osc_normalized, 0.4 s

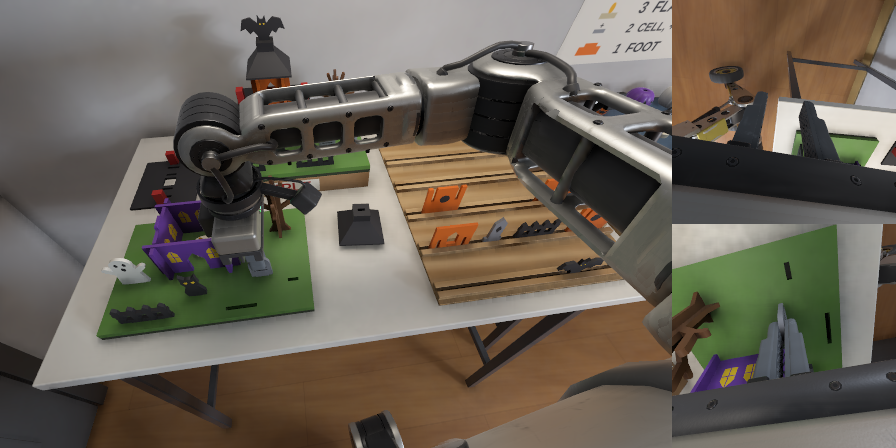R 386 15 61, 0 0 -100, -99 15 0, 4. L 331 401 167, 0 0 -100, 97 -26 0, 34. Base. Head -17 50. Camera 114 -22 438, 61 -19 -77, -29 -96 0

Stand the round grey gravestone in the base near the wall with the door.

[-0.001, 0.000, -0.016, 0.000, 0.000, 0.000, 1.00, 0.000, 0.000, 0.000, 0.000, 0.000, 0.000, 0.38, 0.000, 0.000, 0.000, 0.000, 0.000]
